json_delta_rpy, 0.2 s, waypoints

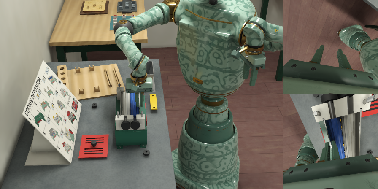R 531 -37 149, -1 -2 -100, 71 -71 1, 7. L 312 348 327, -1 0 -100, -52 -85 0, 42. Base. Camera 1516 937 1125, -60 -58 -56, -69 73 -2

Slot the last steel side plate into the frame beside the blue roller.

{"right": {"position": {"x": -12.0, "y": 2.3, "z": 25.5}, "rotation": {"roll": -0.4, "pitch": -0.5, "yaw": 0.0}, "grip": 0.08}, "left": {"position": {"x": 0.1, "y": -0.1, "z": 0.2}}, "base": {"forward": 0.2, "left": -0.1, "turn_left": 0.0}}
